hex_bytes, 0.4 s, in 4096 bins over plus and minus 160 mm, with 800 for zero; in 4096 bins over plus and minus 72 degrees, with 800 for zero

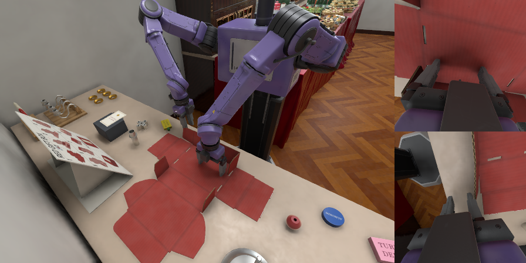R -93 562 679, 10 99 -8, -62 0 -78, 33. L 7 598 450, 0 100 0, -78 0 62, 94. Base. Camera 1393, -6 67 74, 100 9 0

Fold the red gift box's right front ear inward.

8249268178017F98076728017FE7EE800800800003800800800
